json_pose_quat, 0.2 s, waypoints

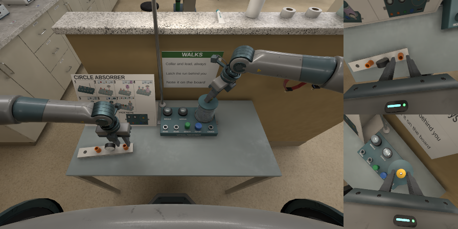R 611 -192 203, 20 17 -97, 64 -77 0, 41. L 420 240 76, 0 1 -100, 0 -100 -1, 39. Base. Head 0 55. Camera 128 0 749, 57 0 -82, 0 -100 0
{"right": {"position": [0.611, -0.192, 0.203], "rotation": [0.046, -0.932, -0.339, -0.124], "gripper": 0.041}, "left": {"position": [0.420, 0.240, 0.076], "rotation": [0.003, -1.000, 0.000, 0.000], "gripper": 0.039}, "base": [0.000, 0.000, 0.000], "head": [0.002, 0.959]}

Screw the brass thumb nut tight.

{"right": {"position": [0.615, -0.188, 0.203], "rotation": [0.002, -0.940, -0.342, -0.001]}, "left": {"position": [0.420, 0.241, 0.076], "rotation": [0.002, -1.000, 0.002, -0.001]}, "base": [-0.001, -0.001, 0.000]}
